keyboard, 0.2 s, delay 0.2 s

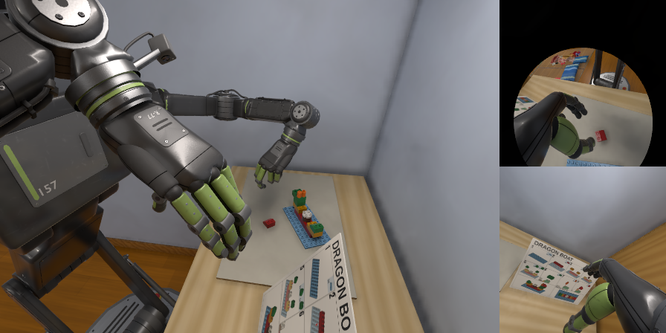R -64 211 218, 0 100 0, 91 0 -41, 96, tips 15 -12 123, 21 106 124, 4 106 125, -13 107 122, -28 104 102. L 56 451 634, -2 98 17, 77 -10 63, 44, tips 15 -17 124, 23 -76 126, 6 -77 125, -9 -40 66, -21 -39 60. Base. Camera 648, -1 54 84, 100 1 0

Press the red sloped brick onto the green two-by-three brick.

L> a3 w7 i7 q8 l1
